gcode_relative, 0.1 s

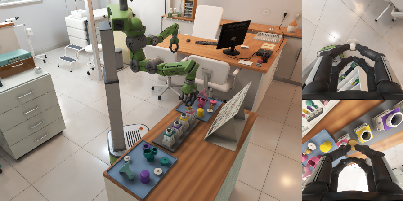R 332 -603 173, 0 0 -100, -97 -22 0, 5, tips 18 -10 146, 18 11 146, -18 4 146, -18 -7 146. L 588 449 122, 0 0 -100, 97 -26 0, 11, tips 19 13 146, 18 -13 146, -18 -4 146, -18 7 146. Base. Camera -158 -1679 952, 19 82 -55, 97 -23 -1

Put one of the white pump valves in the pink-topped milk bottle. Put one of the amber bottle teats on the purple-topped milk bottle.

T1 G91 G1 X-22.2 Y-15.7 Z0.1 A0.1 B0.1 C-0.2 S0.0
T2 G91 G1 X0.0 Y0.0 Z0.0 A0.0 B0.0 C0.0 S0.0
